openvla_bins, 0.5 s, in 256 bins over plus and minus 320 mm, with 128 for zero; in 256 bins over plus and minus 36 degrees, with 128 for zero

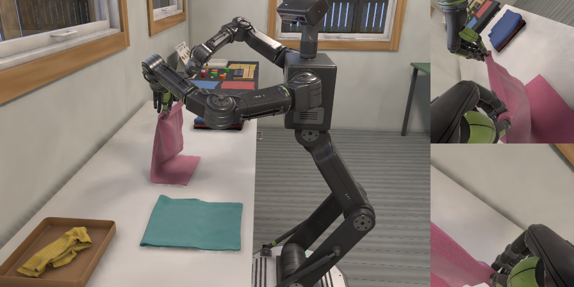R -154 -193 1658, 1 91 42, -97 -9 21, 0, tips 17 35 124, 22 51 126, 5 44 124, -13 47 122, -28 49 109. L -191 -117 1452, -10 91 39, -18 37 -91, 0, tips 18 -50 122, 22 -66 125, 5 -63 125, -13 -59 122, -27 -62 109. Base. Camera 1534, 0 -93 -38

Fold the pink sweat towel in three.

121 133 131 128 126 127 0 128 128 128 128 128 128 128 128 128 128 128 128 128 128 128 122 133 131 127 126 127 0 128 128 128 128 128 128 128 128 128 128 128 128 128 128 128 128 128 128
